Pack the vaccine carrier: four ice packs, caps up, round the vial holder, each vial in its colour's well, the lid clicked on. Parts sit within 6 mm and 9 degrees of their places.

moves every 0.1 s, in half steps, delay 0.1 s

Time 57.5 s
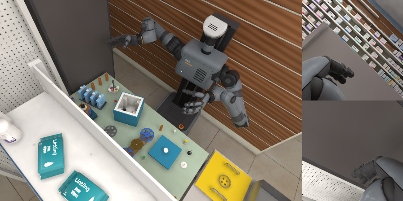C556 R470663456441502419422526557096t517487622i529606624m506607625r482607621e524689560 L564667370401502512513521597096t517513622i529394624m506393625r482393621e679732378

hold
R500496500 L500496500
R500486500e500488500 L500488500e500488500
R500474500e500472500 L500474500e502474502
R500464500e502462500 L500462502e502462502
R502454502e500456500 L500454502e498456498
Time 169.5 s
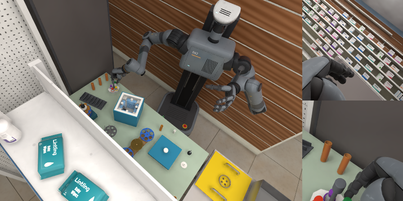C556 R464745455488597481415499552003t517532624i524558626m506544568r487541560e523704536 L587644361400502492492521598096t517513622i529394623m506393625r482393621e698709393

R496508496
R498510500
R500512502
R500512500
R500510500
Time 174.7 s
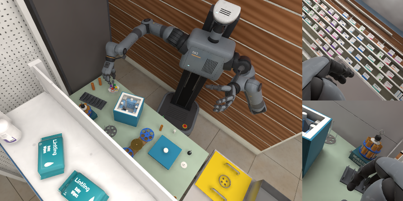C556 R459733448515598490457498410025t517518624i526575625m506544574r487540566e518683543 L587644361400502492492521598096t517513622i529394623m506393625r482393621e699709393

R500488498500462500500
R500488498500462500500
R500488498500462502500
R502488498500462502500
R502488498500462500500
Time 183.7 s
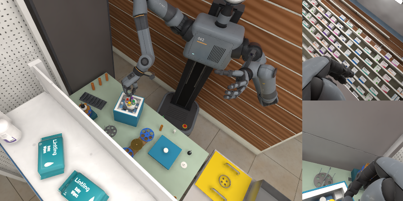C556 R493702398505599486409499459005t517530624i524557625m506545564r486542557e501602488 L587619361400502492492521598096t517513622i529394623m506393625r482393621e698684393

R492506499502500496500
R496508500
R500510500
R500510500
R500510500
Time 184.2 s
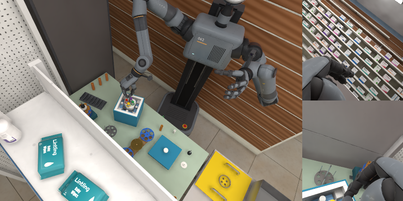C556 R492705398507599487409501459005t517530624i524557625m506545564r486542557e501602486 L587619361400502492492521598096t517513622i529394623m506393625r482393621e699684393

R500510500
R500510500
R500510500
R502510500
R502510500
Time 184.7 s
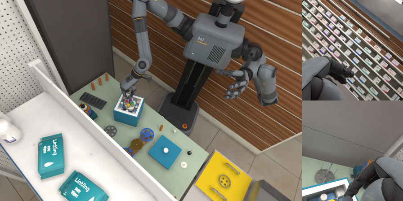C556 R492708398507599487409501459005t517530624i524557625m506545564r486542557e501603484 L587619361400502492492521598096t517513622i529394623m506393625r482393621e699684393

R500510502
hold
R500500500
hold
hold
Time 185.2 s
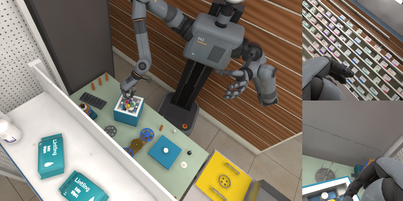C556 R492710398507599487409501459005t517530624i524557625m506545564r486542557e501603483 L587619361400502492492521598096t517513622i529394623m506393625r482393621e698684393

R502502500 L500504500
R500514500e500514500 L500514500e500514500
R500528500e500530502 L500528500e500530498
R500542500e500540500 L500542500e500542502
R500552500e500544494 L500552500e505546510
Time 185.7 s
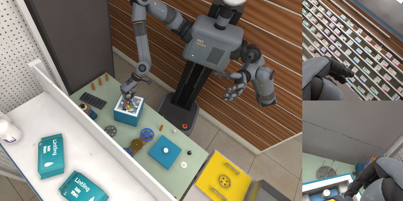C556 R492716398507599487409501459005t517530624i524557625m506545564r486542557e501609482 L587625361400502492492521598096t517513622i529394623m506393625r482393621e699690393

R500546500e500542498 L500546500e502544506
R500538500e500540502 L502540500e500540500
R500538502e500540502 L502540500e500540500
R500540502e500540502 L500540502e500540500
R500536500e500538504 L500536502e498538498
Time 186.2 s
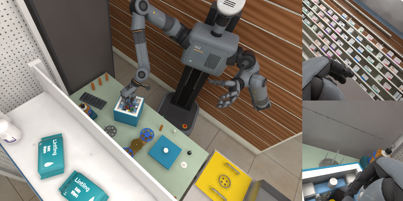C556 R492728398507599487409501459005t517530624i524557625m506545564r486542557e500620481 L587638361400502492492521598096t517513622i529394623m506393625r482393621e699702394

R500526500e501536510 L500528500e495534490
R500512500e501522510 Le495520490
hold
R502500500
hold
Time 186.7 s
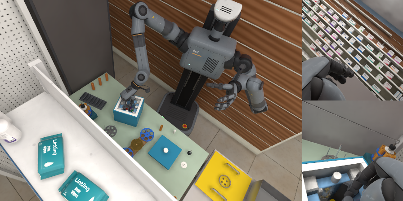C556 R492732398507599487409501459005t517530624i524557625m506545564r486542557e501625483 L587641361400502492492521597096t517513622i529394623m506393625r482393621e698706393

hold
Rt502507498i500494498 L500502500
Rt501503499i500498499
Rt500499500i500501500
Rt500499500i500501500
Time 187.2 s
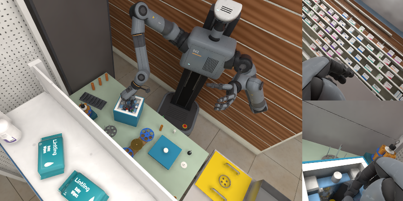C556 R492732398507599487409501459006t516529624i524558625m506545564r486542557e501625483 L587641361400502492492521598096t517513622i529394623m506393625r482393621e698706393

Rt500498500i500502500
Rt500497500i500502500
Rt500495500i500506500m500500501r500500501
Ri501508500m500499505r500499505
Rt501499500m500498507
Rm500499508r500499505
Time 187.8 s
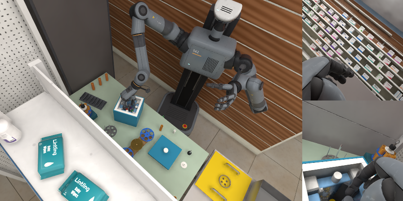C556 R492732398507599487409501459015t516524624i525565625m506544567r487542560e501625483 L587641361400502492492521598096t517513622i529394623m506393625r482393621e698706393

Rr500499505
Ri500502500m500501504r500499505
Ri500502500
Ri500503500m500500501
hold
Ri500503501
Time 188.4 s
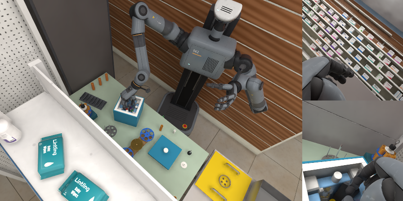C556 R492732398507599487409501459014t517525624i525567624m506544575r487540567e501625483 L587641361400502492492521598096t517513622i529394623m506393625r482393621e698706393

R500494500 L500494500
R498482500i500503501e500480502 L500480500e500480498
R500466500e500464500 L500464500e502464500
R500452500i500499500e500456502 L500452502e500454498
R500448502e501454508 L500448502e498452494
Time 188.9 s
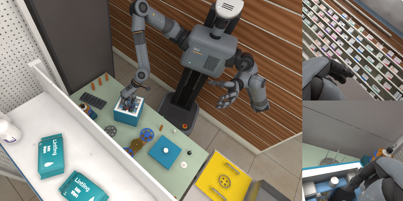C556 R492726398507599487409501459015t517525624i526569625m506544575r487540567e501621483 L587636361400502492492521598096t517513622i529394623m506393625r482393621e698702392

R500450500e500454504 L500450500e498454496
R500456500e500456500 L500456500e500456500
R500458500e500456500 L500458500e500458500
R502458500e500458500 L500458500e500458500
R502460500e500458500 L502458500e500458500
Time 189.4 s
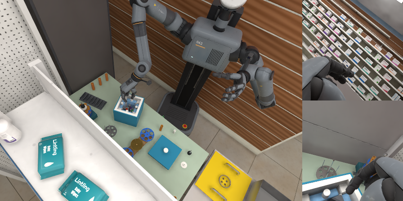C556 R492713398507599487409501459015t517525624i525568625m506544575r487540567e501609484 L587623361400502492492521598096t517513622i529394623m506393625r482393621e698689391

R500464502e500460498 L500462500e502462502
R500466500e500460496 L500466500e502464506
R500474500e499464490 L500476500e505470512
Re500480494
hold
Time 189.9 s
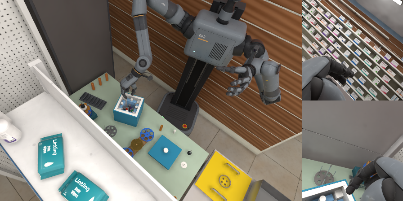C556 R492704398507599487409501459015t517525624i525568625m506544575r487540567e501598483 L587614361400502492492521597096t517513622i529394623m506393625r482393621e699679393

L500500500
hold
hold
hold
R496496500
R486490501500498502500
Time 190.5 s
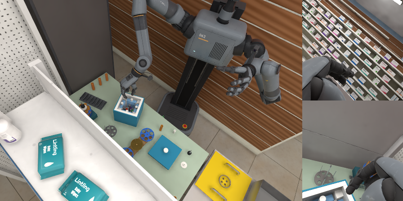C556 R492704398507599487409501459015t517525624i525568625m506544575r487540567e501598483 L587614361400502492492521598096t517513622i529394623m506393625r482393621e699679393

R472482504
R459474509500498504500
R451466512500498506500
R445464516500496504500
R443466519500494502500
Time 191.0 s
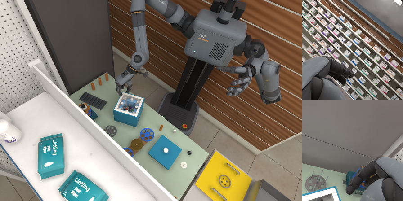C556 R482698400504599487410498457015t517525624i525568625m506544575r487540567e499600494 L587614361400502492492521598096t517513622i529394623m506393625r482393621e699679393

R447472518500492502500
R457480515500488500500
R471492510500482496500
R488504499499474492500e484590549
R507514483497468490500e484598531
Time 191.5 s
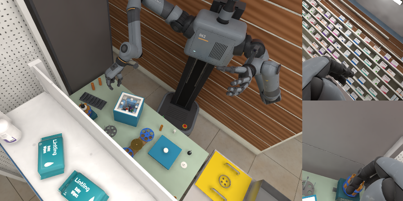C556 R471693404508599487416500446015t517525624i525568625m506544575r487540567e495617510 L587614361400502492492521598096t517513622i529394623m506393625r482393621e699679393

R525520466495462490500e485604511
R542524449493460489500e485608491
R553522434491464489500e487606469
R562518423491468489500e492602454
R570514418493470487500e495590436
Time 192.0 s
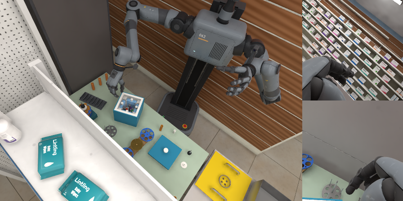C556 R482699390523596487440504420015t517525624i525568625m506544575r487540567e492646506 L587614361400502492492521598096t517513622i529394623m506393625r482393621e699679393

R582510415495470486500e498576424
R593504414497470488500e503566417
R600498418497468492500e507554415
R601492428496468494500e510540419
R593488438496470496500e512530427
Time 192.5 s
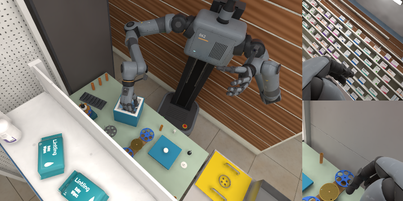C556 R504700370535593492464506407015t517525624i525568625m506544575r487540567e492661487 L587614361400502492492521598096t517513622i529394623m506393625r482393621e699679393

R584486449498474498500
R569488462498478500500
R552490474498484500500
R531494486498490500500
R512496495
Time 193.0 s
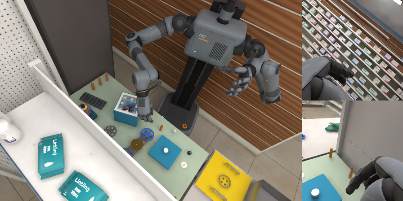C556 R527697357538593499487504401015t517525624i525568625m506544575r487540567e496666470 L587614361400502492492521598096t517513622i529394623m506393625r482393621e699679393

hold
hold
R500500500
hold
R507512493t500494500i501506500
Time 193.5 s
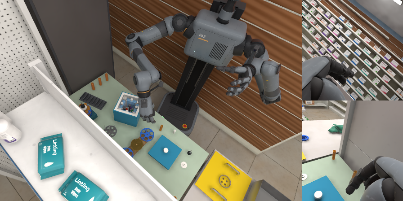C556 R528697356538593499488504401015t517525624i525568625m506544575r487540567e496666470 L587614361400502492492521598096t517513622i529394623m506393625r482393621e699679393

R519526484t500489500i501511500
R530544474t499487500i501513500
R537558463t500491500
R543568456
R545572454500498500500
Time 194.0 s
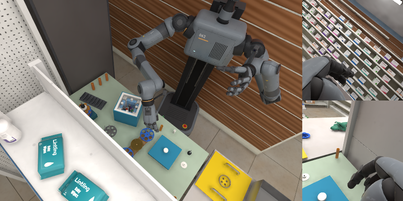C556 R535708350538593499488504401034t517512624i527581625m506544575r487540567e500671464 L587614361400502492492521598096t517513622i529394623m506393625r482393621e699679393

R545574456
R545574456
R543576456
R543576456498500500500
R537576461
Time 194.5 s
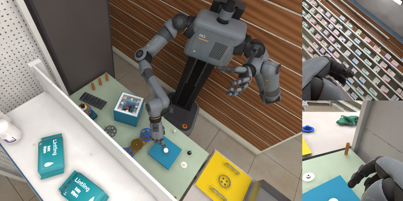C556 R547728338538592500490505401035t517511624i527582625m506544575r487540567e511679452 L587614361400502492492521598096t517513622i529394623m506393625r482393621e699679393

R528578468
R517566481
R506550494
R498530500
hold
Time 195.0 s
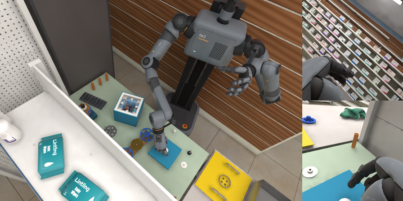C556 R553746332538592500490504401035t517511624i527582625m506544575r487540567e523684444 L587614361400502492492521598096t517513622i529394623m506393625r482393621e699679393

hold
hold
R500506494t500505500i500496500
R501514488498500500500t500506500i500495500
R503524490t500506500
R502530496t500504500i500495500
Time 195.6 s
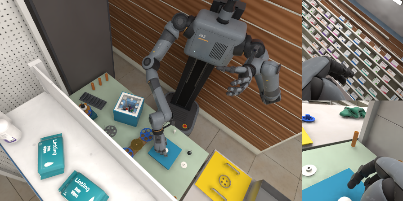C556 R552747331538593499490503401030t517515624i526579625m506544575r487540567e524684443 L587614361400502492492521598096t517513622i529394623m506393625r482393621e699679393

R500522500t500503500i500494500
R500512502t500503500i500494500
Rt500504500i500494500
Rt500504500i500494500
Rt499505500i499494500
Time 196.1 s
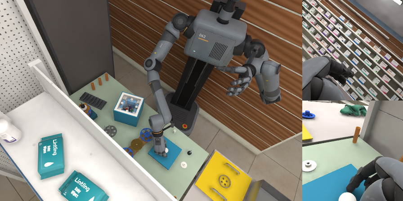C556 R553752330538593499490503401021t517520624i526571625m506544575r487540567e526685442 L587614361400502492492521598096t517513622i529394623m506393625r482393621e699679393

Rt499505500i499493500
Rt500505500i500493500
Rt500502499i500497499
Rt501506499i500494498m500500499r500500499
Rt501510497i499490496m500500497r500500497
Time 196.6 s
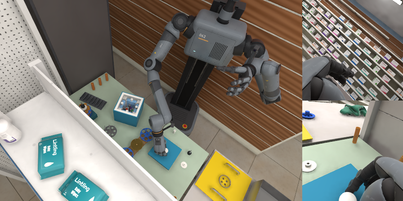C556 R553752330538593499490503401015t516523624i525565626m506544575r487540567e526685442 L587614361400502492492521598096t517513622i529394623m506393625r482393621e699679393

Rt501506499i500495498
Rm500500497r500500497
Rm500500497r500500497
Rm500500497
hold
Rm500500498r500501498
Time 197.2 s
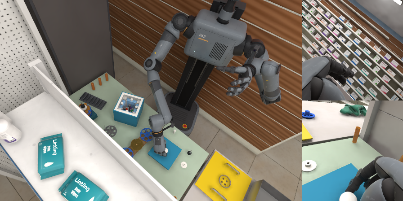C556 R553752330538593499490503401014t517524624i525565625m506544569r487540562e526685442 L587614361400502492492521598096t517513622i529394623m506393625r482393621e699679393

hold
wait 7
R498476500500498500500
R494450502
R485426509500494500500i499494499e457478513
R473412518500490500500e445470520
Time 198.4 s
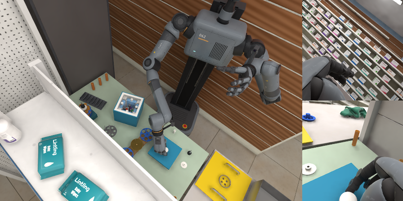C556 R552747330538593499490503400014t517524624i525565625m506544568r487541560e524684443 L587614361400502492492521598096t517513622i529394623m506393625r482393621e699679393

R466406527500490500500t501507499i499493499m500500499e442466525
R461408535502490498500t501508499i499492498m500500498r500501499e444466533
R455416546502488498500t501509498i499491497r500501498
R450426554500488500500t502510498i499490497m500501498
R443440565500488500500t502511498i499489497m500501498r500501498
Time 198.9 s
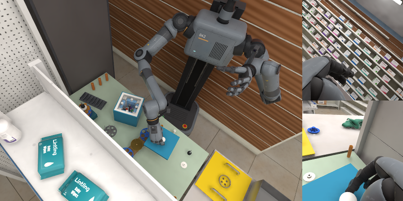C556 R541722340537593503501503400014t516524624i525564625m506544566r487542559e506674454 L587614361400502492492521598096t517513622i529394623m506393625r482393621e699679393

R439450571502488498500m500501498
R436462577502490498500
R434470579502490500500r500500499
R432478580502488500500
R432484580502488498500
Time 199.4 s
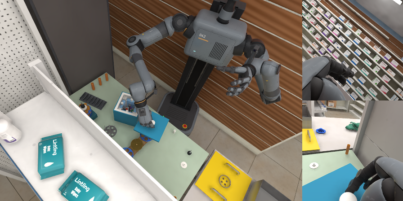C556 R526711358537593506509503400014t516524624i525564625m506545564r486543557e497668469 L587614361400502492492521598096t517513622i529394623m506393625r482393621e699679393

R432490580502488498500
R430496580500488500500
R428500578500488500500
R428506578502490500500
R431514572502490498500
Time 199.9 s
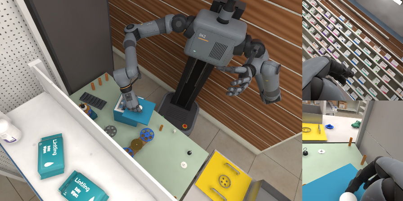C556 R507709379536593510520503402014t516524624i525564625m506545564r486543556e492660487 L587614361400502492492521598096t517513622i529394623m506393625r482393621e699679393

R439522563502490498500e499484532
R455524546502492500500
R472522526
R489514513500498500500
R498504504500498500500
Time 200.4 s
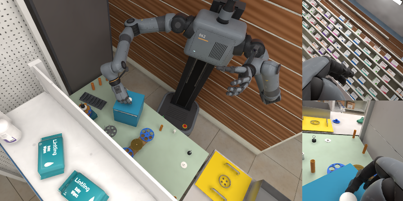C556 R492715394536592513526503404014t516524624i525564625m506545564r486543556e492658495 L587614361400502492492521598096t517513622i529394623m506393625r482393621e699679393

R500500500
hold
hold
R502504500t503511497i499489496
R504508502502502500500
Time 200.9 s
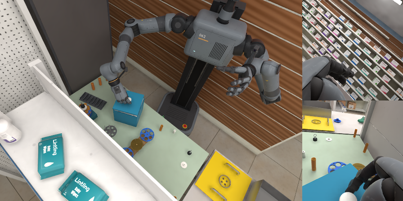C556 R492716394536592513527503404014t516524624i525564625m506545564r486543556e492658495 L587614361400502492492521598096t517513622i529394623m506393625r482393621e699679393

R504510502
R502508502500502500500
R502510502
R500510500
R500512500
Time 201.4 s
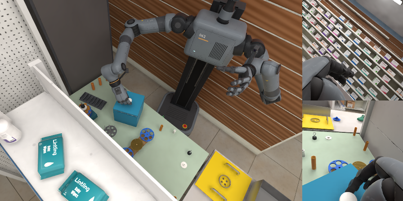C556 R493718395536592513526504403014t516524623i525564625m506545564r486543556e492659495 L587614361400502492492521598096t517513622i529394623m506393625r482393621e699679393

R500510500
R500510500
R500510500
R500512500
R500516500
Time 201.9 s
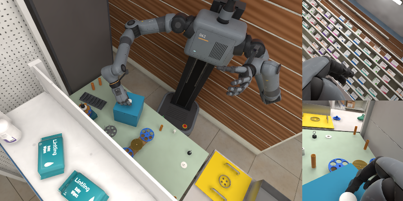C556 R493721395536592513526503403014t517523623i525563625m506545564r486543556e493660495 L588614361400502492492521597096t517513622i529394623m506393625r482393621e699679393

R500522502
R500526502
R500530502t500512498
R500534502
R500538504
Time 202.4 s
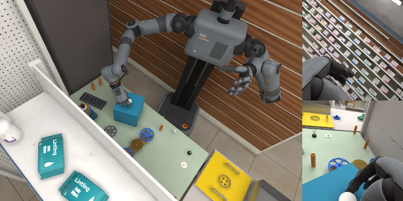C556 R493721394535593513526504404015t518523623i525563624m506545564r486543556e493661494 L588614362400502492492521597096t517513622i529394623m506393625r482393621e699679393

R500542504
R500548504
R494506494500500500500
hold
hold
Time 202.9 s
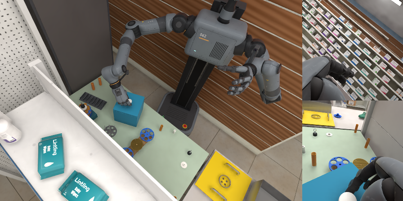C556 R493721394534593515527506404015t517522623i525562624m506545564r486543556e493661493 L588614361400502492492521597096t517513622i529394623m506393625r482393621e699679393

Ri499493498
hold
R496506498
hold
R496502498
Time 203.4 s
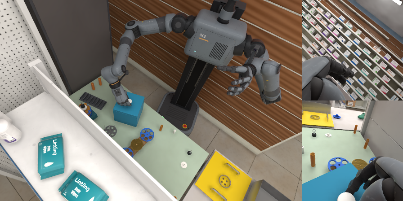C556 R492721394535593514526505404015t518522623i525562624m506545564r486543556e493661494 L588614361400502492492521597096t517513622i529394623m506393625r482393621e699679393

R498494498 L498502498
R498492498
hold
hold
R496492496t500511498
Rt500505499i500496499
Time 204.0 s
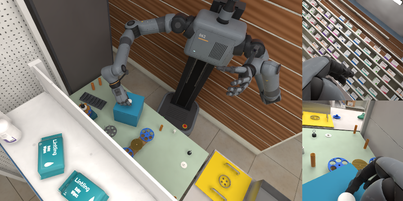C556 R492721394535593514526504404015t518522624i525563625m506545564r486543556e493660494 L587614361400502492492521598096t517513622i529394623m506393625r482393621e699679393

Rt500499500i500500499
R498492496500500500500t500499500i500501500
Rt500499500i500502500
R500496500t500498500i500503501
R500488500t500496500i500504500
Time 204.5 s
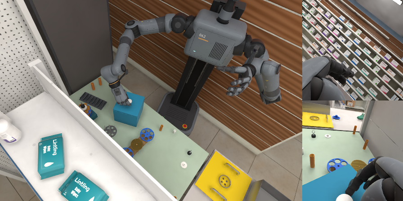C556 R492719394535593514526504404019t517520624i525565625m506545564r486543556e493660494 L587614361400502492492521598096t517513622i529394623m506393625r482393621e699679393

R502472500t500491500i501512500m500499505r500498504
R504456504t500488500i502517500m500500506r500499505
R509448513t500485500i502520500m500500506r500499505
R520450528i501514500m500500506r500499506
R531456540t500495500m500499505r500499505
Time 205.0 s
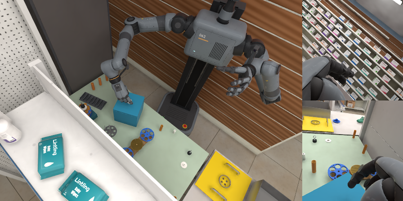C556 R494708397535593514526504404045t517504624i527586625m506545571r487541562e492654499 L587614361400502492492521598096t517513622i529394623m506393625r482393621e699679393

R536462545m500499504r500499504
R536468545e506448550
R531476536r500500501e505452534
R522484524
R511492511
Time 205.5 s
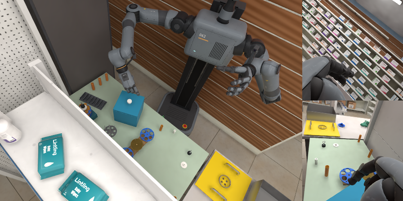C556 R502700407535593513526504403046t517503624i527588625m506544575r487540566e493641510 L587614361400502492492521598096t517513622i529394623m506393625r482393621e699679393

hold
hold
R500500502
hold
hold
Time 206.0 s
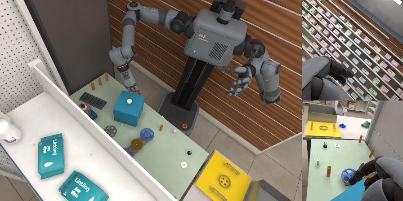C556 R503700408535593514526504403046t517503624i527588625m506544575r487540566e493641511 L587614361400502492492521598096t517513622i529394623m506393625r482393621e699679393

hold
hold
hold
hold
hold
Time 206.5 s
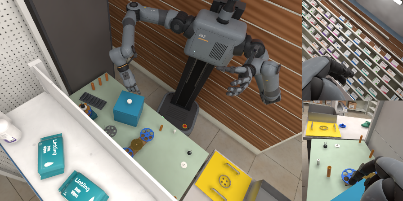C556 R503700408535593514526504403046t517503624i527588625m506544575r487540566e493641511 L587614361400502492492521598096t517513622i529394623m506393625r482393621e699679393

hold
hold
hold
hold
hold
